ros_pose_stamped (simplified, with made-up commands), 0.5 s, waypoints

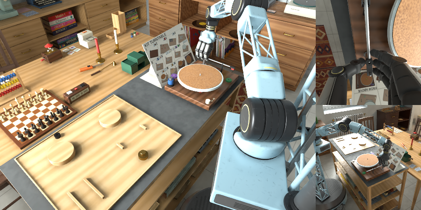R 371 -799 940, 4 14 -99, 43 89 14, 19, tips 0 -20 176, 30 13 178, 0 22 178, -30 25 178. Base. Camera 215 576 1709, 26 -70 -67, -94 -33 -1
pose: {position: {x: 0.3713, y: -0.7986, z: 0.9397}, orientation: {x: 0.221, y: 0.973, z: 0.073, w: 0.003}}
gripper: {position: 0.0191}
thumb: {thumb_x: 0.0000, thumb_y: -0.0203, thumb_z: 0.1757}
index: {index_x: 0.0303, index_y: 0.0133, index_z: 0.1778}
middle: {middle_x: 0.0000, middle_y: 0.0221, middle_z: 0.1779}
ring: {ring_x: -0.0303, ring_y: 0.0251, ring_z: 0.1778}
base: {forward: 0.0000, left: 0.0000, turn_left: 0.000}

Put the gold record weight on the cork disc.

pose: {position: {x: 0.3713, y: -0.7986, z: 0.9398}, orientation: {x: 0.221, y: 0.973, z: 0.073, w: 0.003}}
gripper: {position: 0.0403}
thumb: {thumb_x: 0.0000, thumb_y: -0.0316, thumb_z: 0.1755}
index: {index_x: 0.0303, index_y: 0.0298, index_z: 0.1778}
middle: {middle_x: 0.0000, middle_y: 0.0324, middle_z: 0.1779}
ring: {ring_x: -0.0303, ring_y: 0.0349, ring_z: 0.1779}
